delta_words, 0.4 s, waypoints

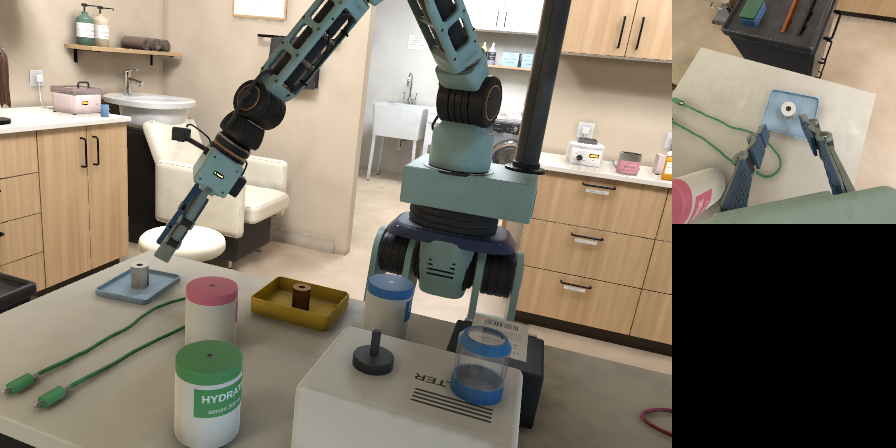R -258 324 892, -50 86 -13, -25 0 97, 55. Base. Camera 1275, 3 28 96, 100 -9 0

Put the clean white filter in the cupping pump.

R left 47 down 9 away 7 cw 3 open 3 B500500500
